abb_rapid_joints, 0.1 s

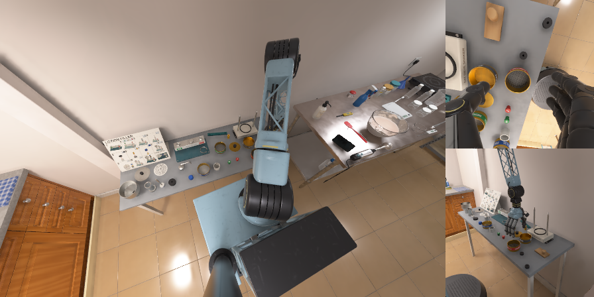R joints 31 62 -16 107 50 18 89, 487 -416 200, 0 0 -100, -100 -8 0, 122, tips 0 -74 176, 30 71 178, 0 71 178, -30 71 178. Torso joints 845. Camera 3 176 1201, 48 -20 -85, -39 -92 0
MoveAbsJ [31.0,61.5,-15.8,107.5,49.5,18.1,88.7], vmax, fine, tool0;
g_MoveTo 121.6;
Set_thumb [0.0,-73.5,175.8];
Set_index [30.3,71.4,178.5];
Set_middle [0.0,71.4,178.5];
Set_ring [-30.3,71.4,178.5];
Set_torso [845.1];

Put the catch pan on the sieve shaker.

MoveAbsJ [30.5,63.7,-13.7,104.9,46.8,16.8,84.0], vmax, fine, tool0;
g_MoveTo 121.8;
Set_thumb [0.0,-73.3,175.7];
Set_index [30.3,71.8,178.4];
Set_middle [0.0,71.8,178.4];
Set_ring [-30.3,71.8,178.4];
